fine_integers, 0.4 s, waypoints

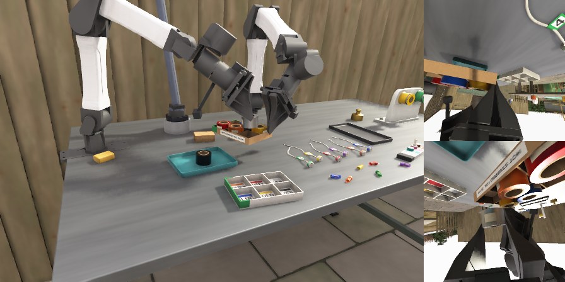R 345 67 141, 47 68 -56, -83 55 -2, 44. L 357 142 89, 14 -69 -71, 98 19 2, 1. Camera 894 -368 335, -80 47 -37, 50 87 2
34475,6675,14136,-10563,19498,5380,4373,35669,14250,8910,15750,18881,-6286,83

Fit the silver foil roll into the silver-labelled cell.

44945,5501,11951,-10345,20813,4737,3373,35661,14246,8911,15750,18880,-6288,0
